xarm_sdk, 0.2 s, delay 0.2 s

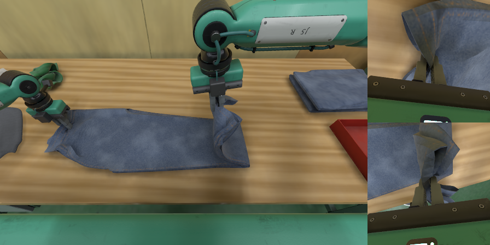R 439 -93 1011, -1 -20 -98, -1 -98 20, 9. L 513 466 818, -1 -9 -100, 0 -100 9, 9. Base. Head 0 52. Camera 129 1 1335, 61 0 -79, 0 -100 0
right.set_servo_cartesian([439.0, -92.6, 1011.4, 168.3, 0.2, -0.7])
right.set_gripper_position(67)
left.set_servo_cartesian([512.8, 465.6, 818.0, 174.8, 0.3, -0.3])
left.set_gripper_position(70)
base.move(0.0, 0.0, 0.0)
head.move(-0.1, 52.0)

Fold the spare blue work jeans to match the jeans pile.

right.set_servo_cartesian([439.6, -24.1, 967.4, 161.9, 0.0, -0.5])
right.set_gripper_position(36)
left.set_servo_cartesian([512.7, 466.2, 814.6, 175.2, 0.4, 0.2])
left.set_gripper_position(39)
head.move(-0.2, 52.0)
